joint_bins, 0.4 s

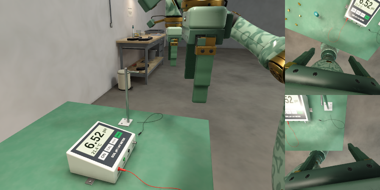R joints 146 64 -114 102 161 -132 81, 435 -368 300, 0 0 -100, 5 -100 0, 97. L joints 135 15 -91 91 -96 120 -143, 411 20 341, 0 0 -100, 0 -100 0, 110. Torso joints 288. Camera 466 340 448, 11 -91 -39, -99 -12 -1

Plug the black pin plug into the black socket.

77 119 148 134 89 161 69 146 128 128 128 128 128 128 128 255 128
